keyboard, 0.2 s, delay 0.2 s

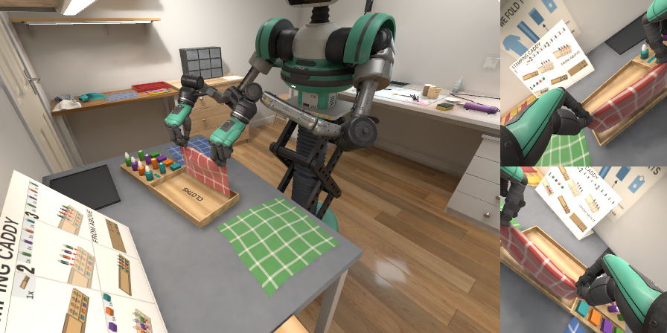R -246 362 759, 4 100 -3, -55 -1 -83, 0, tips 14 40 123, 22 47 124, 5 48 124, -10 43 56, -22 41 51. L -93 358 620, -4 100 3, 76 2 65, 0, tips 13 -43 124, 23 -44 123, 7 -52 126, -10 -43 56, -22 -42 51. Base. Camera 512, -1 52 85, 100 2 0

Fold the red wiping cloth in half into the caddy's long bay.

-
